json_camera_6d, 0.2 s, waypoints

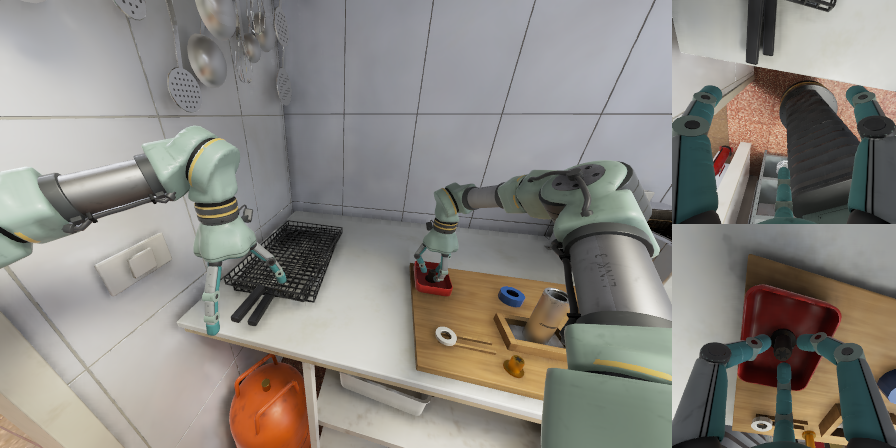R 305 149 701, -1 90 44, 87 22 -44, 35, tips 0 -26 146, 22 13 146, -22 13 147. L -185 124 423, 0 90 44, 90 -19 39, 142, tips 0 82 147, 71 -41 147, -71 -41 147. Base. Camera 500, 0 -90 -44
{"right": {"position": [0.305, 0.149, 0.701], "rotation": [0.493, -0.382, 0.781, 0.870, 0.222, -0.441], "gripper": 0.035, "thumb": [0.000, -0.026, 0.146], "index": [0.022, 0.013, 0.146], "middle": [-0.022, 0.013, 0.147]}, "left": {"position": [-0.185, 0.124, 0.423], "rotation": [-0.431, -0.396, 0.811, 0.902, -0.188, 0.388], "gripper": 0.142, "thumb": [0.000, 0.082, 0.147], "index": [0.071, -0.041, 0.147], "middle": [-0.071, -0.041, 0.147]}, "base": [0.000, 0.000, 0.000]}

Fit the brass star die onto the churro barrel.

{"right": {"position": [0.309, 0.128, 0.669], "rotation": [0.494, -0.382, 0.781, 0.870, 0.222, -0.441], "gripper": 0.035, "thumb": [0.000, -0.026, 0.146], "index": [0.022, 0.013, 0.146], "middle": [-0.022, 0.013, 0.147]}, "left": {"position": [-0.186, 0.124, 0.423], "rotation": [-0.431, -0.397, 0.810, 0.902, -0.189, 0.388], "gripper": 0.142, "thumb": [0.000, 0.082, 0.147], "index": [0.071, -0.041, 0.147], "middle": [-0.071, -0.041, 0.147]}, "base": [0.000, 0.000, 0.000]}
